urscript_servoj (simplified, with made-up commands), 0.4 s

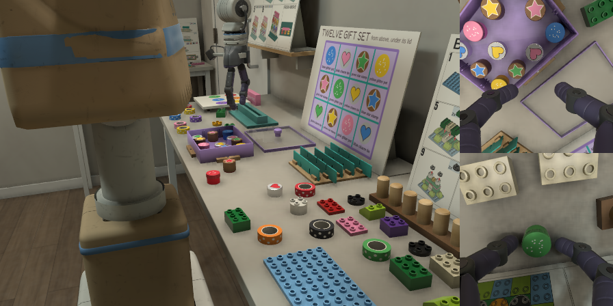R joints 87 26 -128 51 -56 21 46, 483 -376 24, 0 0 -100, 22 97 0, 38, tips 0 -27 146, 0 27 146. L joints 105 53 -118 125 -72 -2 29, 308 328 121, 0 0 -100, 66 75 0, 38, tips 0 27 146, 0 -27 147. Torso joints 590. Base. Camera 11 -731 363, 23 92 -33, 96 -26 -5
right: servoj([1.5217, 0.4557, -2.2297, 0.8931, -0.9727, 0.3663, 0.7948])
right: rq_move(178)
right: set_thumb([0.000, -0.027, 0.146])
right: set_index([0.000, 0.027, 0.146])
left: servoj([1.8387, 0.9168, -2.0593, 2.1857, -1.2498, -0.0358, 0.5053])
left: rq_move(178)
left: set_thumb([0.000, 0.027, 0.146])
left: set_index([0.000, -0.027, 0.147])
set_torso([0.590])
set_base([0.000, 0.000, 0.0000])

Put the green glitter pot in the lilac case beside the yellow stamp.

right: rq_move(229)
right: set_thumb([0.000, -0.018, 0.146])
right: set_index([0.000, 0.021, 0.147])
set_base([0.000, 0.000, -0.0001])
